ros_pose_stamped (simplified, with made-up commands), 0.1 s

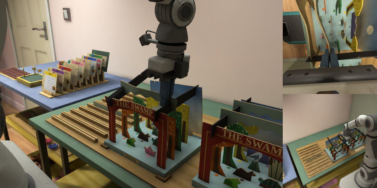R 474 -57 180, 0 9 -100, 100 5 0, 3. Base. Camera 21 -421 411, 67 66 -34, 70 -71 -1
pose: {position: {x: 0.4742, y: -0.0567, z: 0.1797}, orientation: {x: -0.688, y: -0.725, z: -0.032, w: 0.031}}
gripper: {position: 0.0027}
base: {forward: 0.0000, left: 0.0000, turn_left: 0.000}

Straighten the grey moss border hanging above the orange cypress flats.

pose: {position: {x: 0.4744, y: -0.0566, z: 0.1803}, orientation: {x: -0.688, y: -0.725, z: -0.031, w: 0.025}}
gripper: {position: 0.0053}
